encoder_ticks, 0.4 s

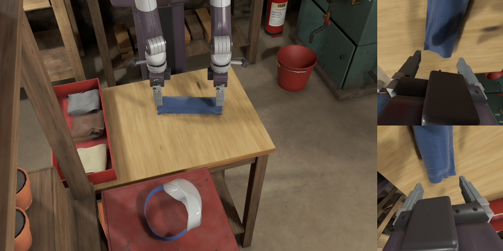R joints -12 64 -1 101 0 17 -62, 459 -102 869, -1 0 -100, 97 -26 -1, 92. L joints -9 70 -3 86 -1 26 -96, 520 116 869, 1 0 -100, -96 27 0, 92. Torso joints 812. Base. Camera 1555 -219 1874, -66 14 -74, 23 97 -3
1907,2780,2037,3192,2046,2240,1339,92,1944,2844,2016,3028,2041,2348,957,92,812,0,0,2048

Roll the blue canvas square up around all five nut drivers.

1908,2794,2041,3182,2050,2228,1320,92,1938,2859,2019,3015,2041,2344,979,92,812,0,0,2048
